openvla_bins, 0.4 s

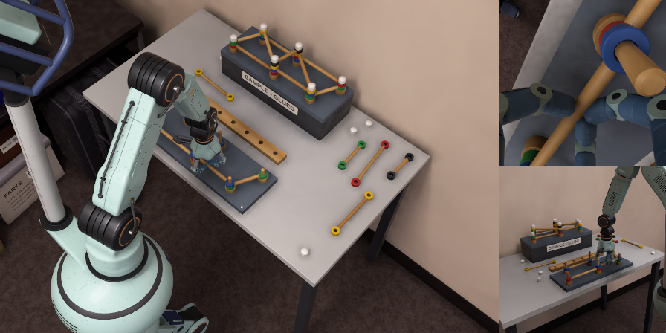R -134 -5 1832, 2 56 83, 67 -63 40, 5, tips 0 -15 131, 6 6 130, -6 6 130. Base. Camera 1576, -1 -55 -83

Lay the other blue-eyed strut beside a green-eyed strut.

128 128 127 128 128 128 12 128 114 136 143 139 142 113 138 143 128 128 128
